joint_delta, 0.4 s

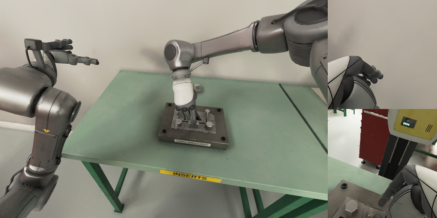R joints 105 35 -113 75 -41 96 61, 535 -102 89, 1 -34 -94, -98 16 -7, 7, tips 16 34 134, 17 67 136, 7 49 67, -11 47 60. L joints 32 28 -8 143 -4 -92 105, 602 264 301, 83 -50 -23, -54 -83 -16, 104, tips 9 10 133, 25 -112 135, 7 -113 135, -11 -113 131. Torso joints 643. Base. Camera 140 2 488, 74 1 -67, 2 -100 0

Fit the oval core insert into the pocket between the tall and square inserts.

R554521510495531558501520t497485500i499516499m499499509r500497510 L500500500499500500500500 B500500500
